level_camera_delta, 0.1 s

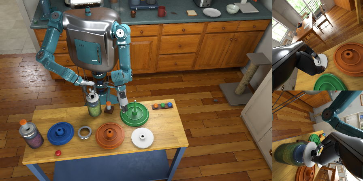R -259 1084 915, 22 89 -39, 87 0 50, 9, tips 14 29 125, 15 62 126, 6 44 65. L -51 1070 794, 0 100 0, -42 0 91, 13, tips 16 -27 124, 16 -66 126, 7 -44 75. Base. Camera 1272, 2 75 67, 100 -3 0

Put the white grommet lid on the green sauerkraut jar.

R500504500496500497491t501509498i501491497m500500500 L500500500500500500499t500500500i500500500m500500500 B500500500
